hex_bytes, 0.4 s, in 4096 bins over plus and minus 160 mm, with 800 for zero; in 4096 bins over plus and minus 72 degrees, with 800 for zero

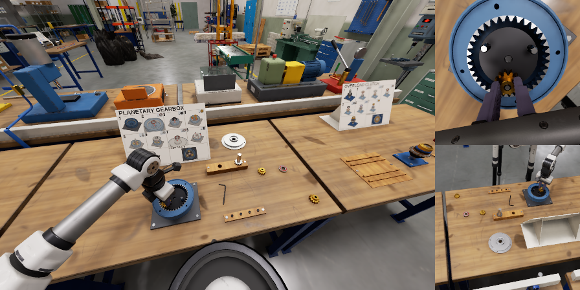R -199 528 260, 0 100 1, 85 0 -53, 21. Base. Camera 605, 0 68 73, 100 0 0

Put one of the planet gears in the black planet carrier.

80080080D8057FD800AC6800800800
